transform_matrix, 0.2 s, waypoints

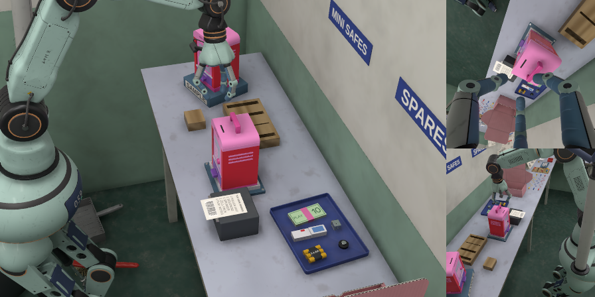R 477 134 1118, 8 -24 -97, 95 31 1, 49, tips 0 -33 146, 28 16 147, -28 16 147. Base. Camera 561 -1177 2057, -4 75 -65, 100 6 0
matrix: -0.294 0.952 0.085 0.477 0.922 0.306 -0.237 0.134 -0.251 0.009 -0.968 1.118; gripper: 0.049; thumb: 0.000 -0.033 0.146; index: 0.028 0.016 0.147; middle: -0.028 0.016 0.147
base: 0.000 0.000 0.000

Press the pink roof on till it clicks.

done
